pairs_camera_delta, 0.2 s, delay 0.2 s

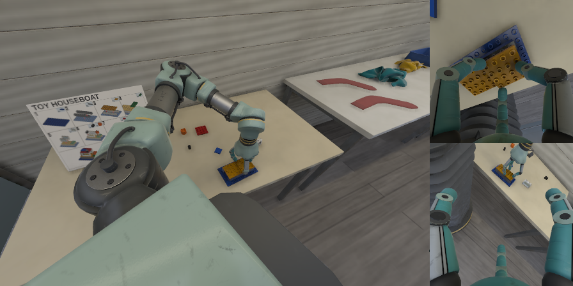R 395 183 242, -58 -7 81, 73 -50 47, 142, tips 0 -82 147, 71 41 147, -71 41 147. L 124 87 621, 5 65 76, 88 -39 27, 57, tips 0 34 146, 34 -17 147, -34 -17 147. Base. Camera 578, 0 -66 -75

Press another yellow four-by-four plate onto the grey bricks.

R: position x=+0 y=+0 z=+0 | L: position x=+0 y=-2 z=+4 rotation rx=+0.0 ry=+0.6 rz=+0.8 grip=-15 thumb thumb_x=+0 thumb_y=-8 thumb_z=-2 index index_x=-18 index_y=+7 index_z=-5 middle middle_x=+18 middle_y=+8 middle_z=-5 | base forward=+0 left=+0 turn_left=+0.0
